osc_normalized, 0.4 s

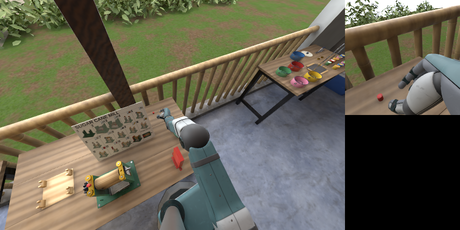R 148 740 834, -44 61 -66, 81 58 0, 15, tips 15 25 124, 15 68 125, 6 43 74. Base. Head 60 57. Camera -25 234 1628, 27 47 -84, 86 -50 0

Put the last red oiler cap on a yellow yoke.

[-0.085, 0.270, -0.146, 0.004, -0.001, 0.042, 0.68, 0.000, 0.000, 0.000, 0.000, 0.000, 0.000, 0.000, 0.000, 0.000, 0.000, 0.000, 0.000, 0.000, 0.000]
